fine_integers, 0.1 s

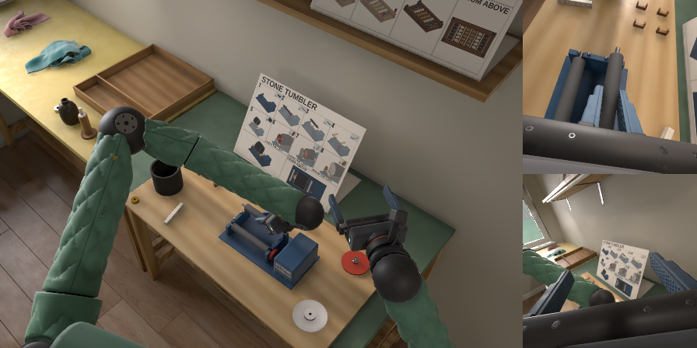R 660 -144 446, 75 66 -7, 66 -75 2, 110. L 736 142 94, 11 71 -70, 99 -16 0, 21. Base. Camera -13 -311 1248, 57 35 -74, 52 -86 0
65986,-14367,44644,-18719,-7256,-17522,11000,73566,14150,9384,-19060,-16256,-8064,2080,0,0,0

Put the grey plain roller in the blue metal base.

65961,-14362,44661,-18710,-7251,-17527,11000,73612,14359,9355,-19050,-16248,-8079,0,3,7,6
